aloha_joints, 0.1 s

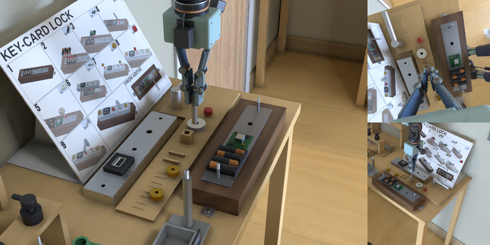R joints 5 42 -39 96 31 53 46, 469 -283 126, 0 0 -100, -98 20 0, 8. Torso joints 367. Base. Camera 282 591 668, 19 -80 -56, -98 -21 -3
[0.091, 0.735, -0.676, 1.673, 0.544, 0.932, 0.800, 0.06, 0.367, 0.000, 0.000, 0.000]

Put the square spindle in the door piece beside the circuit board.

[0.119, 0.664, -0.695, 1.776, 0.521, 0.899, 0.731, 0.00, 0.367, 0.000, 0.000, 0.000]
